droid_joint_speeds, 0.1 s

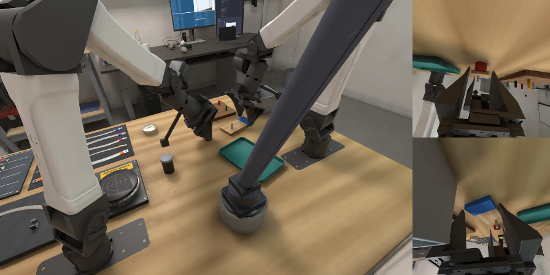R joints 9 -4 131 47 66 -75, 299 -229 20, 2 42 -91, -100 8 1, 73. L joints 49 15 118 13 60 -37, 282 -53 24, -6 -69 -72, 100 -9 1, 46. Camera -192 159 385, 74 -33 -59, -45 -89 -6

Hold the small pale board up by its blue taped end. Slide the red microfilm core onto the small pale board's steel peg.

[0.00, 0.03, 0.04, -0.06, 0.00, 0.00, 0.02, 0.00, 0.03, 0.04, -0.08, 0.00, 0.00, 0.39]
